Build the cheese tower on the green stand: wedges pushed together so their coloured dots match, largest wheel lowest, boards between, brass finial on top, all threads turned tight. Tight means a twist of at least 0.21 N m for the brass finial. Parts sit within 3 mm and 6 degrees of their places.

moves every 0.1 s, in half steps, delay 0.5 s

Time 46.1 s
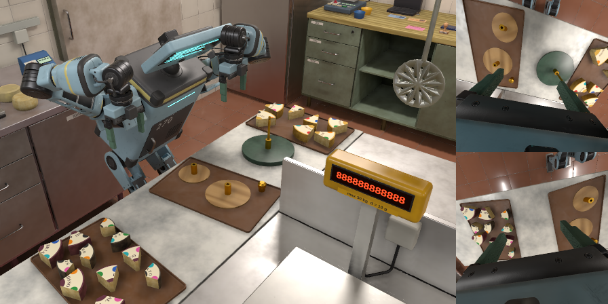C533 R420679550500600500558501581110e350640576 L505674619501600500558499581110e530655683

hold
R500494500e498502492 L500494500
R498478500e496500482 L498478500e495476505
R498462500500500498500e493488481 L496460501500500498500e491458506
R499450502e496474484 L497448503e489450505
R499444502e499466488 L499444502e488450503
R500452500e500464490 L500450500e490456502
R502460500e498462492 L501458498e493460504
R501472498e498462490 L503472497e495466505
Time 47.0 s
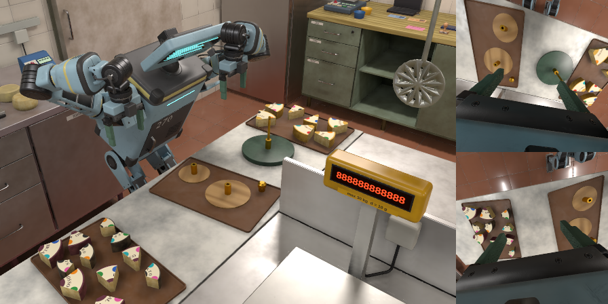C533 R420674550500600499558500581110e349639573 L504669619502600500558499581110e529650683

R503488497500500502500e499476488 L503492497500500502500e501480506
R503502497 L503504497
L504508499
hold
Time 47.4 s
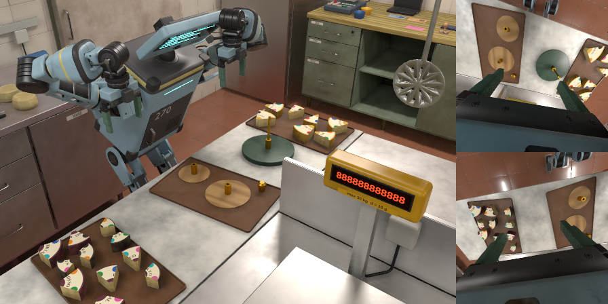C533 R420663551500600499558500581110e349631571 L504657619502600500558499581110e526639684

hold
L504488507e496484511
L512482518500500500491e498472527
L531488542500502500500e512468559
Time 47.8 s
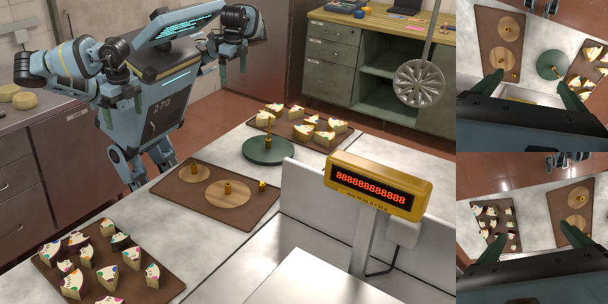C533 R420662550499600500558501581110e349628569 L505657619501600500558499581110e526637684

L549504567500504500500e525470589
L564532586500504502500e536484609
L567554591500504502500e545512611
L567572593500504500500
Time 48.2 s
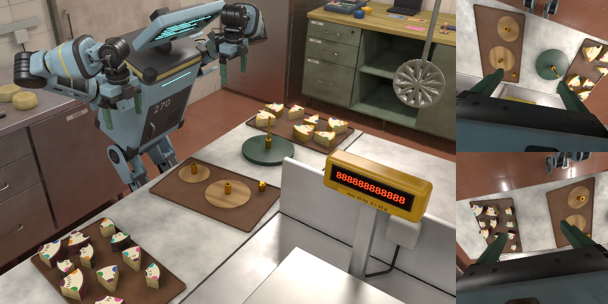C533 R420662550500600500558501581110e349629569 L506655620501600500558499581110e526634687

L567582591500506500500
L567588593
L567586593500504500500e525560603
L567584593500506500500e514560602
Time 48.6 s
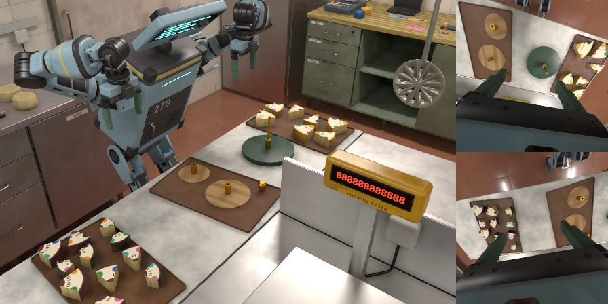C533 R420662550500600499558501581110e349629569 L518661637501600500561500579101e534632709

L567586593e505562600
L567586593502504500500e496560596
L567586591502506500500e489560591
L569586591500506500500e480554587
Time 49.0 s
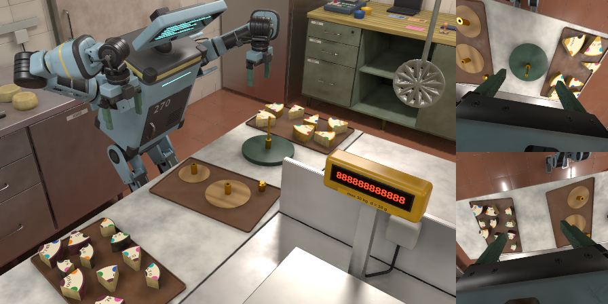C533 R420662550500600499558501581110e349629569 L534680657501600500564500577101e542645732

L569586592500504500500
L567586593500504500500
L567586593500504500500
L567586591500504500500
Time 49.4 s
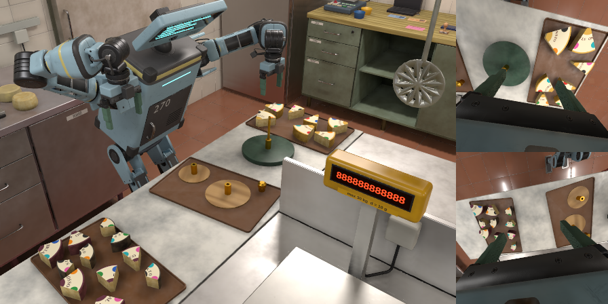C533 R420662550500600500558501581110e349629569 L548699677500600500567500574101e542659753

L566582587501504498500
L557570577501504498500
L545556561
L527534537
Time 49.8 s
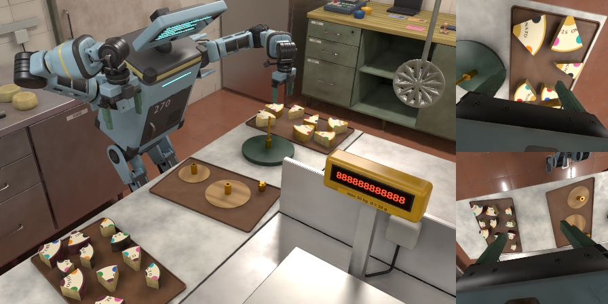C533 R420662550500600499558501581110e349629569 L562715695499600500569501572101e538667766

L512516518500502500500
L505504505
hold
L500500498
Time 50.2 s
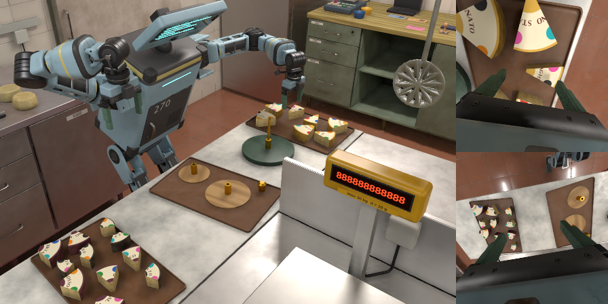C533 R420662550500600499558501581110e349629569 L576733714500600500571500570101e531675777

hold
L500500500
hold
hold
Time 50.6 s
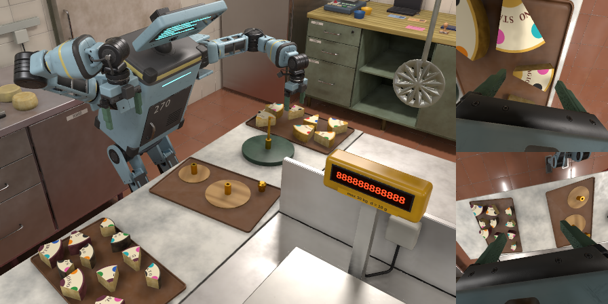C533 R420662550500600499558501581110e349629569 L578735716499600500572500570101e530675777

L502512500
L504524499
L504530501500502498500
L502528501
L500520500500500500500
L500508500500500500481
L500502500
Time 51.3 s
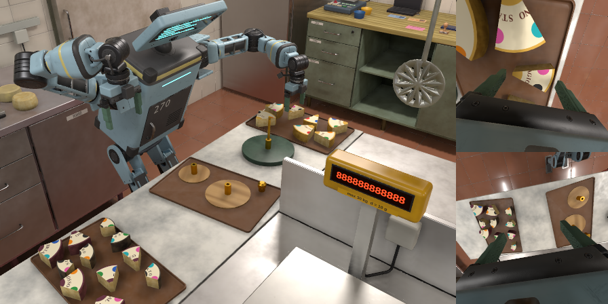C533 R420662550500600499558501581110e349629569 L578738716499600500572500570101e531676777

hold
hold
L500498500
L500490500
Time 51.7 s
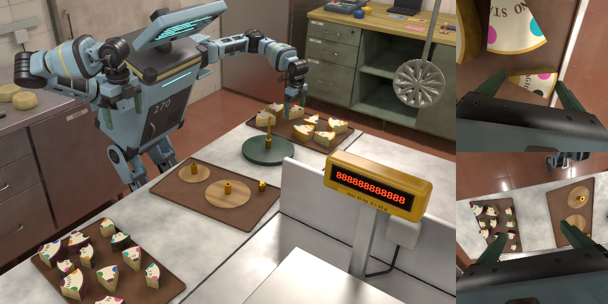C533 R420662550500600499558501581110e349629569 L578742716500600500572500569101e531677777

L499478496
L493452481500502500500
L488430460500504500500
L476428426500506500500e526476463
L467440397500508500500e539472439
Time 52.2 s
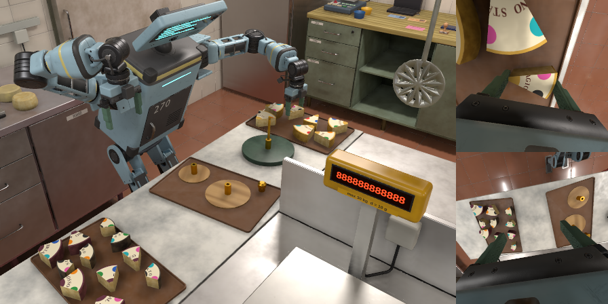C533 R420662550500600499558501581110e349629569 L578742716500600500572500569086e531677777

L462462384500510500500e541478431
L460484382500510502500e542486418
L461494380500510500500e540490410
L461498380500510500500e535490405
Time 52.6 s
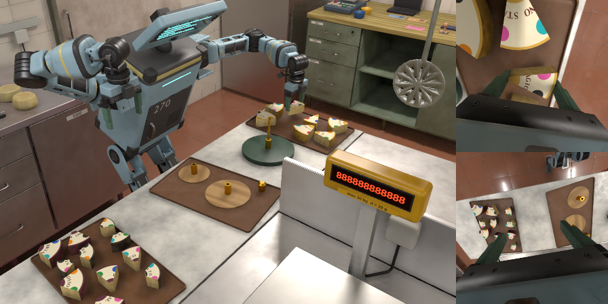C533 R420662550500600499558501581110e349628569 L576731710500600500574500568086e534674773

L462502382498510500500e528492403
L462502384498510500500e521494400
L466508399500510500500e515502408
L473512422500508500500e508502428
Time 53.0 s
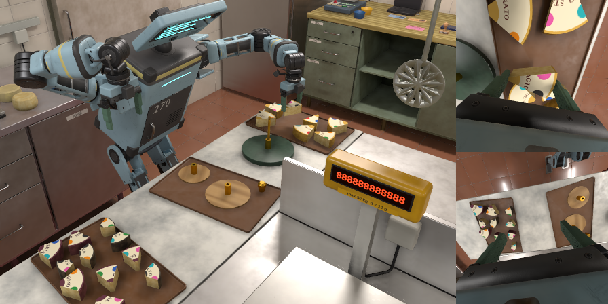C533 R420662550500600499558501581110e349628569 L568724685500600500578500562086e543670755

L485510452
L493504479
L499502494
hold
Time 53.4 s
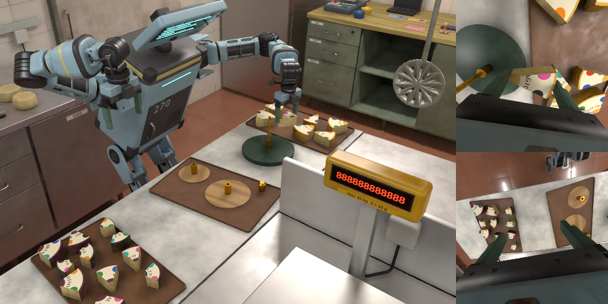C533 R420662550500600499558501581110e349628569 L559724660500600500583500556086e548669734

hold
hold
hold
hold
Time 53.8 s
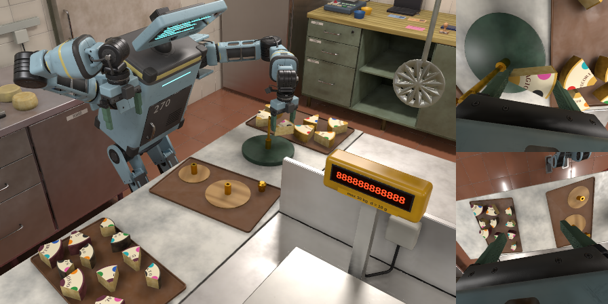C533 R420662550500600499558501581110e349628569 L556726651500600500584500554086e548669728

hold
L500510500
L500524500500500498500
L500536500
L500540500
L500540500
L500530500
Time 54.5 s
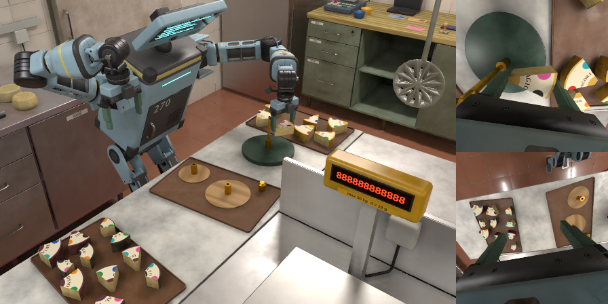C533 R420662550500600499558501581110e349628569 L556727650500600500584500554086e548670727

L498518500
L500508500500500500510
L500502500500500500509
hold
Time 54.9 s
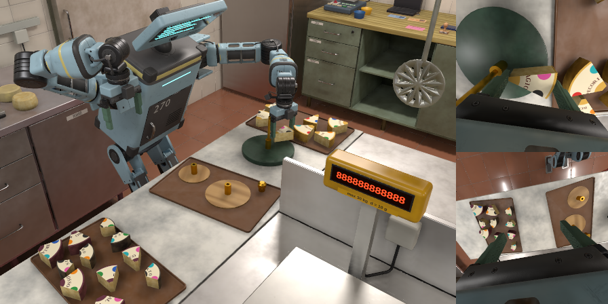C533 R420662550500600499558501581110e349628569 L557735650501600500584500554086e548674727

hold
L500498500
L500490500496500507500
L500484500490500517500
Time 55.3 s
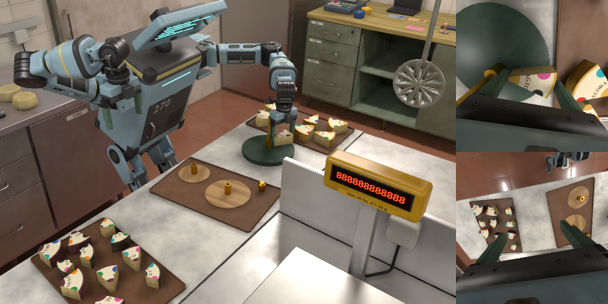C533 R420662550500600499558501581110e349628569 L556738650501600500584500554095e548675727

L500484500488500519500
L498486499488498517500
L490492494492500510500
L488496493499500504486
L490500494
